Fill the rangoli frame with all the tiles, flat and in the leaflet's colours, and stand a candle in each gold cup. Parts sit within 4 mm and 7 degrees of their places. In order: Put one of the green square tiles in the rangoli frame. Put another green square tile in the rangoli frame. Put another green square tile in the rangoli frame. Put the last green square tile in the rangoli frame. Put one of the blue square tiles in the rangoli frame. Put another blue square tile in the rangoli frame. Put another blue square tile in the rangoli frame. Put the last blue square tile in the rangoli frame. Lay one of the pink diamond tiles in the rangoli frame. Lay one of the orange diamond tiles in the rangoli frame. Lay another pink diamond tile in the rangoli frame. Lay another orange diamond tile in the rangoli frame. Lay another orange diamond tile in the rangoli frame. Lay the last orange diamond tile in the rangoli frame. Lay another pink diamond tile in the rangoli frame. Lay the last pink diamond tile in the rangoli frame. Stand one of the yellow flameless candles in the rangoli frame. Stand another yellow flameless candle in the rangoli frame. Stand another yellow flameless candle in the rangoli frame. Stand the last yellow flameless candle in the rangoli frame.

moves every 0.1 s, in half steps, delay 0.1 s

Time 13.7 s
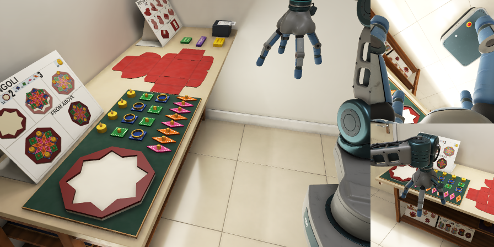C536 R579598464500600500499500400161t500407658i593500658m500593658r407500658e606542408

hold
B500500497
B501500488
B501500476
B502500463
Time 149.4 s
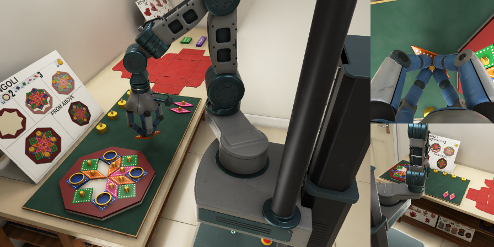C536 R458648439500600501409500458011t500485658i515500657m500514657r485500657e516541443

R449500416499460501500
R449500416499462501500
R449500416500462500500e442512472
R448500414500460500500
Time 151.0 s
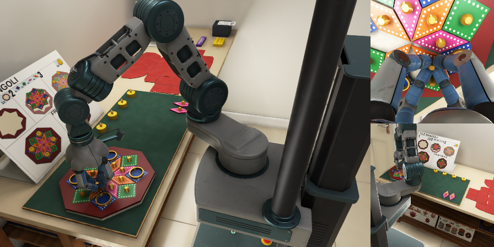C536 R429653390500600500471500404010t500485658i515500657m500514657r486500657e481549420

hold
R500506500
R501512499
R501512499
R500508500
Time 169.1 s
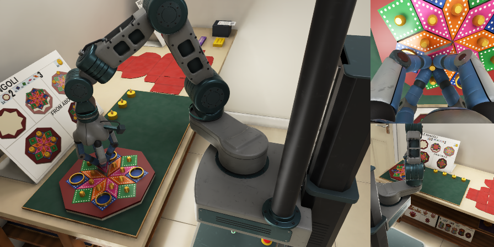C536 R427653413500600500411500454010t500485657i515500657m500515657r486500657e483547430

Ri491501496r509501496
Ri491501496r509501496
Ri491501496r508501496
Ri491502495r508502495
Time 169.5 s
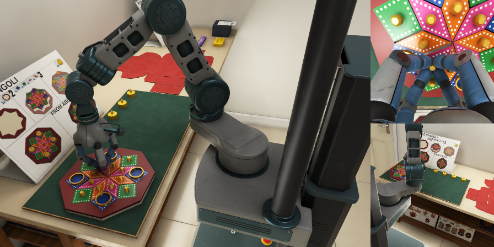C536 R427653413500600500411500454010t500486657i515500657m500515657r486500657e484547430

R501506501i491502495r508502495
R501510501i491502496r508502496
R500512500i491502496r508502496
R500510500i491502496r508502496
Ri491502495r509502496
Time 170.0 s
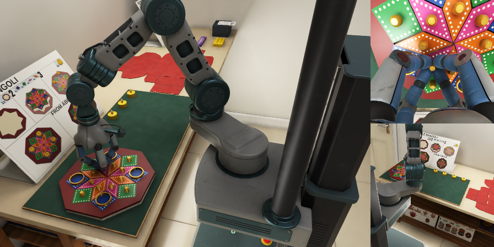C536 R427655413500600500411500454010t500486657i515500657m500515657r486500657e483547429

Ri491502495r509502496
Ri491502495r508502496
Ri491502496r508502496
Ri491502496r508502496
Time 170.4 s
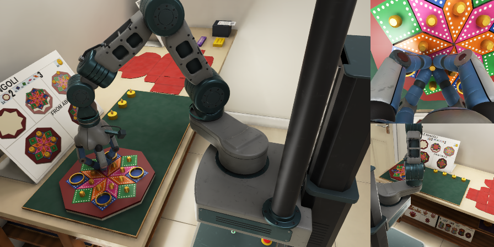C536 R427656413500600500411500454010t500486657i515500657m500515657r486500657e482548429

Rt500503499i496501498m500496498r504501498
R500502500t500501500i500500499m500499500r501500500
Rt500498500i502500500m500502500r498500500
Rt500497500i503500500m500503500r497500500
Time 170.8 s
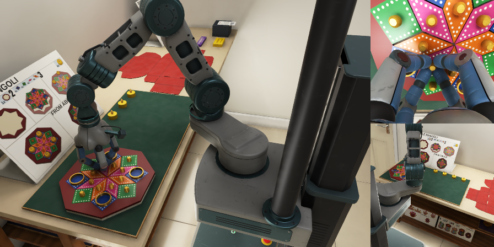C536 R427656413500600500411500454013t500485657i517500657m500516657r485500658e482548429

R500494500
R500482503i501500500
R497468514500498500500t500499500m500501500r498500500
R492456532500496500500t500499500m500501500
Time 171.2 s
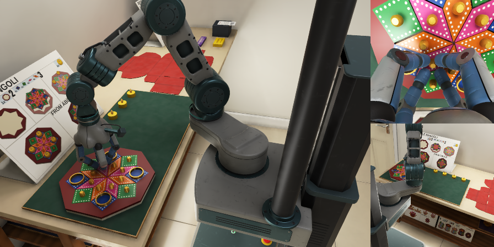C536 R427653414500600500412500453017t500482657i519500657m500518657r482500657e484547430

R486456555500494500500t500499500i501500500
R480468577500492500500t500499500m500501500r499500500
R476480593501492499500
R474492603501492499500
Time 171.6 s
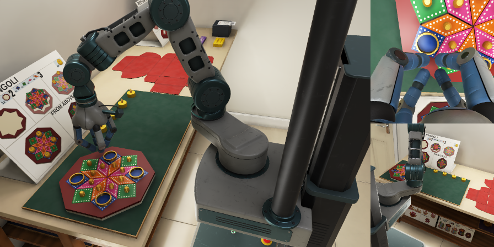C536 R423646426500600500414499449019t500481657i519500657m500519657r481500657e486546434

R474498606500494500500
R474502608500494500500e484520544
R474500606501492501500
R477500600501492501500
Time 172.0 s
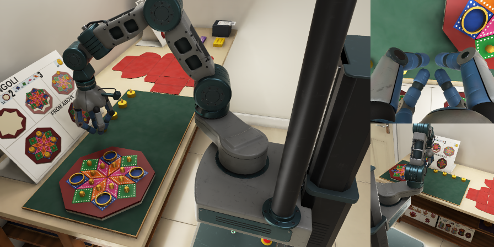C536 R417645451500600500417500444020t500481657i520500657m500519657r481500657e482550445

R479502585501494501500
R485508565500494500500
R489514541
R495516521501498501500
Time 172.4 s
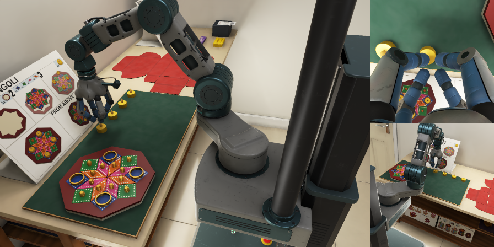C536 R414647466501600499420500441020t500481657i520500657m500519657r481500657e478554451

R497512508501498501500
hold
hold
hold
R500502497t500494500i506500500m500506500r494500500
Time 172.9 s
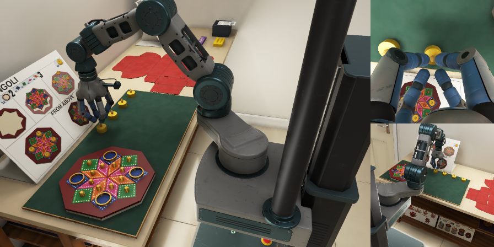C536 R413648467500600500420500440020t500481657i520500657m500519657r481500657e478554451

R500506497t500487500i513500500m500513500r487500500
R499516499
R499524499
R499532499
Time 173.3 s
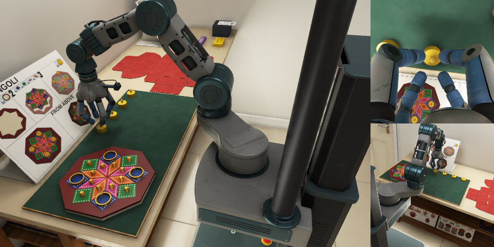C536 R413650467500600500420500440040t500470657i529500657m500529657r471500657e477555451

R499532499
R500528500
R501520499
R501510499
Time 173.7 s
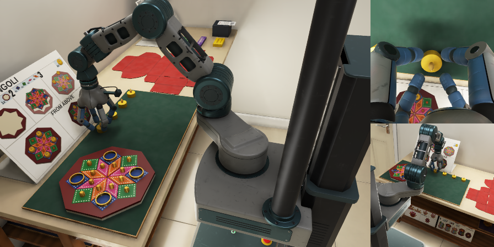C536 R413657466500600500420500440045t500468657i532500657m500532657r468500657e474557452

R500502500
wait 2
R500500500
Rt500505500i495500500m500496500r505500500
hold
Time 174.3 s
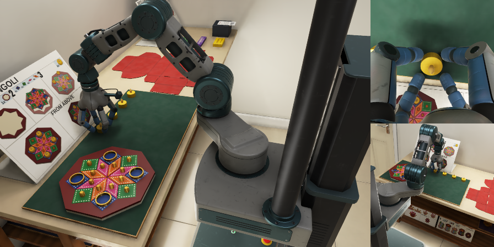C536 R413658466500600500420500440045t500468657i532500657m500532657r468500657e474557452

Rt500505500m500496500r505500500
Rt500505500i495500500m500496500r505500500
Rt500505500m500496500r505500500
Rt500502500i495500500m500496500r505500500
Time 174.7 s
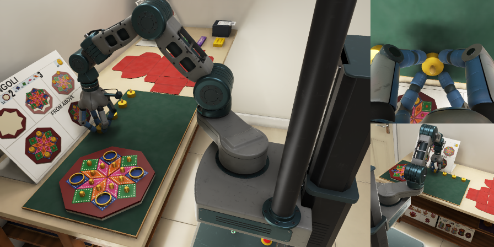C536 R413658466500600500420500440033t500475658i526500658m500527658r474500658e474557452

Rt500502499i497500499m500497499r503500499
Rt500505497i492500496m500493496r508500496
Rt500508496i488500494m500488494r512500494
Rr512500494
R500498497
R499488490500498500500m500489496
R499476479500496500500
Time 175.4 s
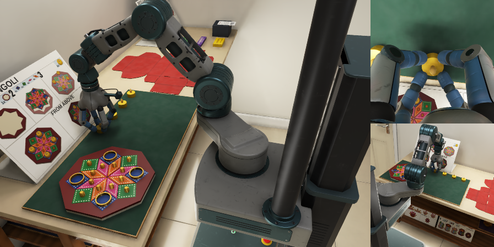C536 R413658466500600500420500440031t500476657i525500657m500526657r475500657e474557452

R499464456500494500500
R497458433500492500500
R496464412501490499500
R495476399500488500500
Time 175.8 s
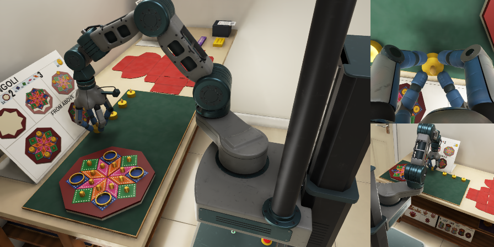C536 R413650455500600500423500436031t500476657i525500657m500526657r475500657e477553445

R495488391500490500500
R495496391500490500500
R495500388499490499500e489502457
R493500390499488499500e488504459
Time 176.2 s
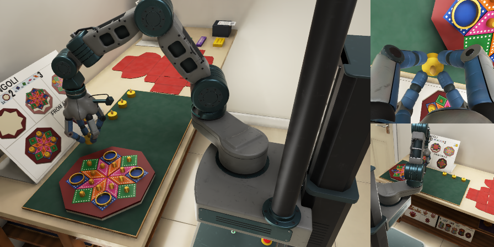C536 R412648433500600501428500430031t500476657i525500657m500526657r475500657e476551435

R496500392500488500500e487504455
R495502394500490500500
R496506407499490499500
R497510422497490500500
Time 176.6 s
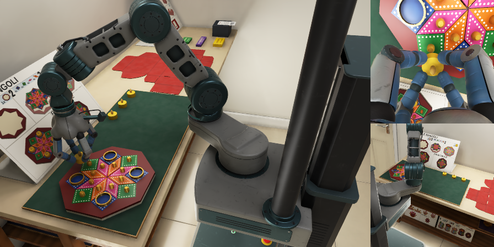C536 R411648410500600501434500425031t500476657i525500657m500526657r475500657e473552425

R498514446499492501500
R499514467500494500500
R500508486
hold
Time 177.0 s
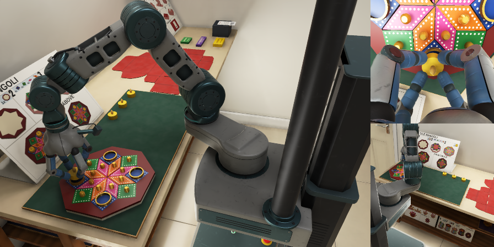C536 R410651400500600500438500421031t500476657i525500657m500526657r475500657e471553421

hold
R499500501
hold
R499504501
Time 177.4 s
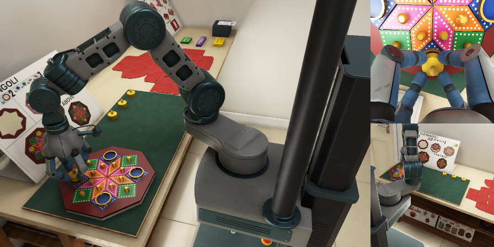C536 R410651400500600500438500421031t500476657i525500657m500526657r475500657e471553421

R500510503
R501514504
R501514501
R500510500
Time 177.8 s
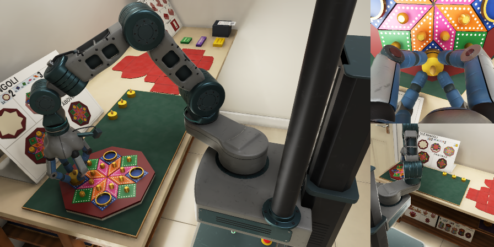C536 R410653400500600500438500421031t500476657i525500657m500526657r475500657e470554421

hold
hold
hold
Rt500503499i494500498m500494498r506500498
R500502500t500501500i499500500m500501500r499500500
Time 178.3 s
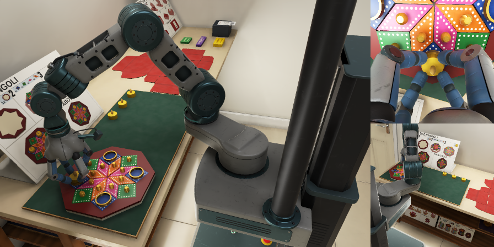C536 R410654400500600500438500421031t500476657i525500657m500526657r475500657e470554421

Rt500498500i502500500m500502500r498500500
R501500501t500496500i504500500m500504500r496500500
R500488503t500493500i506500500m500506500r494500500
R501476507
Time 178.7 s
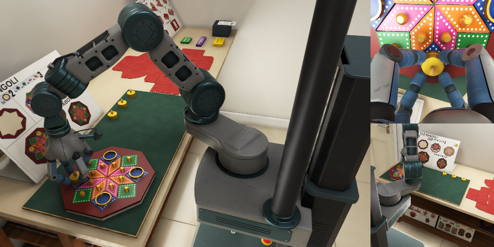C536 R410653400500600500438500421040t500471657i529500657m500530657r471500657e470553421

R504460524m500502500
R506454544
R510460568
R513472588
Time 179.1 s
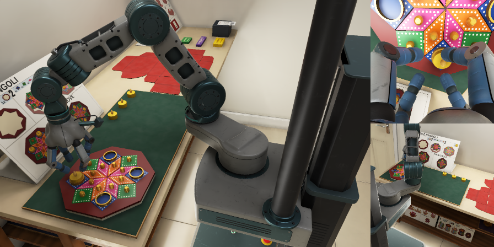C536 R411645407500600500438500421046t500468657i532500658m500533657r468500657e474551424

R517484604
R517494609
R517500609
R516500612
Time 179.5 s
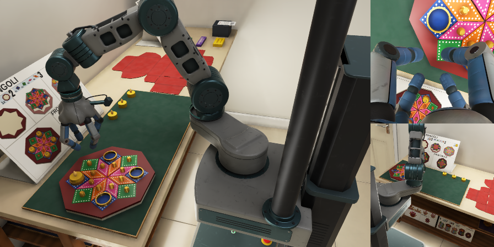C536 R414643428500600500438500421046t500468657i532500658m500532657r468500657e480549434

R516500612
R516500612
R517500609
R517500609e513512548
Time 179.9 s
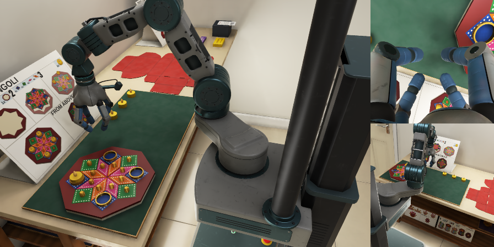C536 R418643455500600500438500421046t500468657i532500658m500532657r468500657e484549446

R515500611
R516500612
R515500611
R517500609
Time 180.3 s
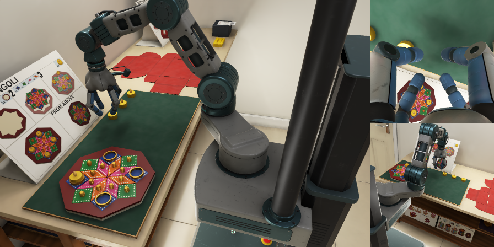C536 R421643478500600500439500421046t500468657i532500658m500532657r468500657e485553456

R518500611
R517504606
R515514594
R511522578
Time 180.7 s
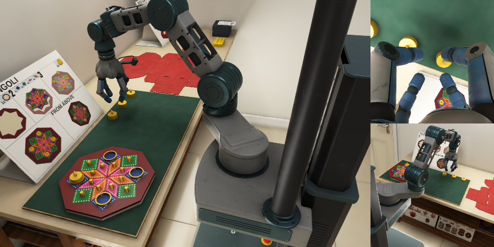C536 R424643498500600499438500421046t500468657i532500658m500532657r468500657e484556463

R508524554
R504522533
R503514514
hold
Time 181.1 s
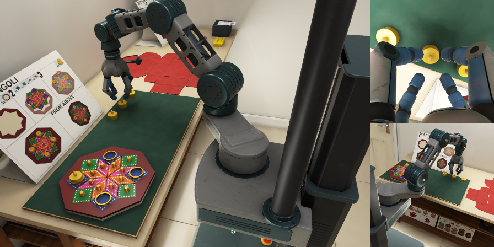C536 R426648509500600500438500421046t500468657i532500658m500532657r468500657e483561470

R500500500
hold
hold
R500512500
R499526501
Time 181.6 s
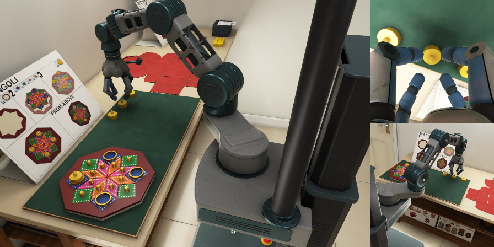C536 R426648509500600500438500421046t500468657i532500658m500532657r468500657e483561470

R499536501
R499536501
R500530500
R500522500
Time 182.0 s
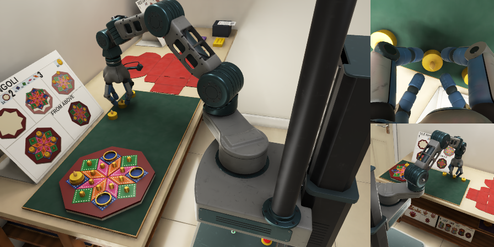C536 R426656509500600500438500421046t500468657i532500658m500532657r468500657e481563472

hold
hold
R500500500
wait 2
Rt500504500i495500500m500496500r505500500
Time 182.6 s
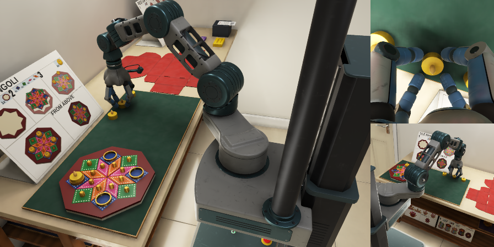C536 R426658509500600500438500421046t500468657i532500658m500532657r468500657e480564472

hold
Rt500504500i495500500m500496500r505500500
Rt500504500i495500500m500496500r505500500
Rt500504500i495500500m500496500r505500500
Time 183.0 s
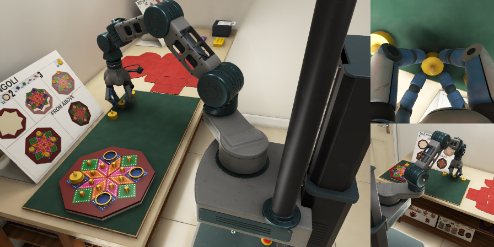C536 R426658509500600500438500421037t500472657i527500658m500528657r473500657e480564472

Rt500504500i495500500m500496500r505500500
Rt500501500i498500499m500499500r501500499
Rt500503498i494500497m500495498r506500497
Rt500506497i489500495m500491496r511500495
Rt500508496i486500494m500488494r514500494
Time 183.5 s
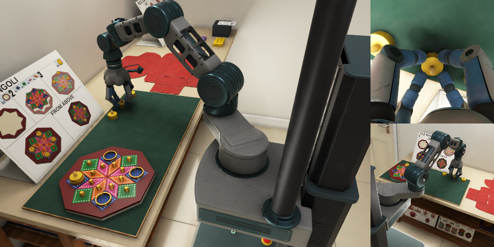C536 R426658509500600500438500421032t500475657i526500658m500526657r474500657e480564472

R502494493t500507497m500489495
R505482485
R508468468
R514458448
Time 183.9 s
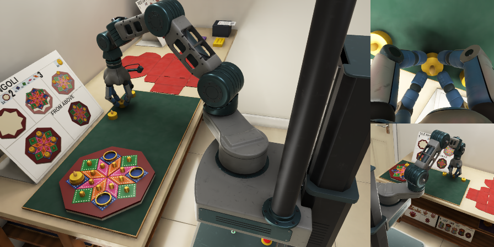C536 R426654506500600500438500421031t500475657i525500657m500525657r475500657e482561469

R520460425
R527470407e546460453
R530482396
R530492393
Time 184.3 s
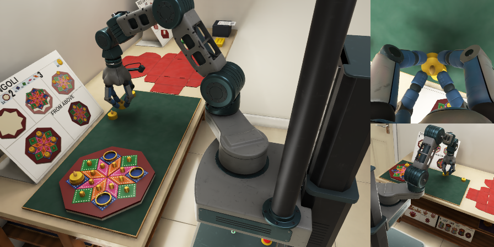C536 R431648490500600501438500421031t500475657i525500657m500525657r475500657e489554462

R529498392
R529500392
R530500393
R529500392
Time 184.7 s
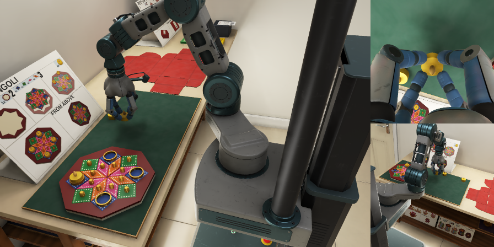C536 R437648468500600501438500421031t500475657i525500657m500525657r475500657e497547452

R529500392
R529500392
R530500393
R529500392
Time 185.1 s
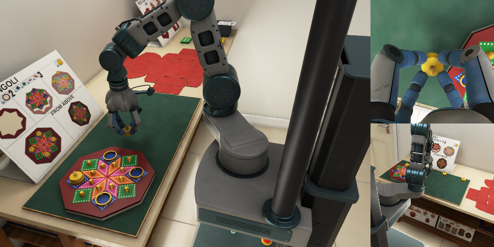C536 R444648442500600501438500421031t500475657i525500657m500525657r475500657e505543443

R529500392
R529500392
R529500394
R527500401
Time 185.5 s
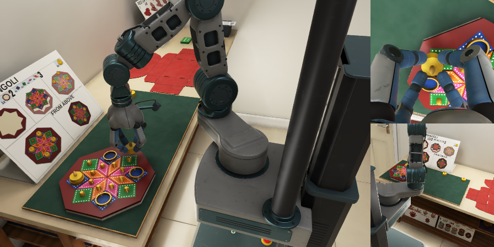C536 R451648419500600501438500421031t500475657i525500657m500525657r475500657e507541438

R524502416
R518508435
R512512458
R505514479
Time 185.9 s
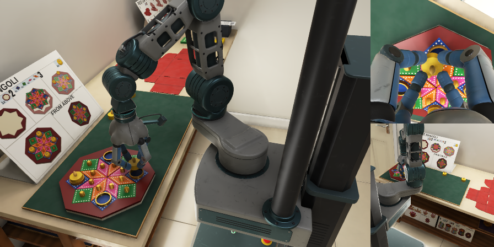C536 R455649406500600501438500421031t500475657i525500657m500525657r475500657e506541435

R502510493
R500506497
R500502500
hold
